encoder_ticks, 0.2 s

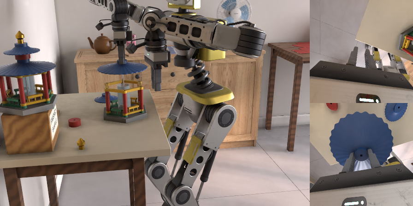R joints 119 22 -97 117 -64 82 -63, 309 -27 1036, 0 0 -100, -43 -90 0, 39. L joints 110 79 -94 127 103 -100 39, 320 310 1014, 0 0 -100, -17 -98 0, 22. Torso joints 389. Base. Camera 825 1357 1358, -41 -85 -33, -90 44 -2
3399,2295,943,3380,1317,2978,1333,39,3304,2949,975,3498,3215,908,2494,22,389,0,0,2048

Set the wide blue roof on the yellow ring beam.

3377,2290,908,3399,1278,2941,1345,29,3304,2948,975,3498,3215,908,2494,22,389,0,0,2048
